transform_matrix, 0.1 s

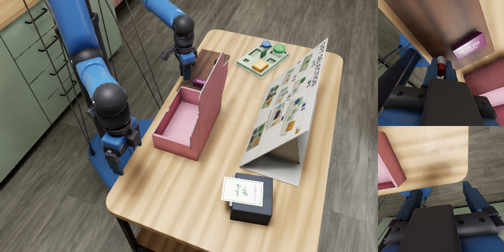R 342 -450 166, 0 0 -100, 0 -100 0, 94. L 312 40 49, 0 0 -100, 70 -71 0, 19. Base. Camera 694 -829 880, -25 58 -77, 93 37 -2
right matrix: 1.000 0.000 0.001 0.342 0.000 -1.000 -0.001 -0.450 0.001 0.001 -1.000 0.166; gripper: 0.094
left matrix: 0.713 0.701 -0.001 0.312 0.701 -0.713 0.000 0.040 -0.001 -0.001 -1.000 0.049; gripper: 0.019
base: 0.000 0.000 0.000

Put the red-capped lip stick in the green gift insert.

left matrix: 0.713 0.701 -0.002 0.314 0.701 -0.713 -0.002 0.042 -0.003 0.000 -1.000 0.073; gripper: 0.000
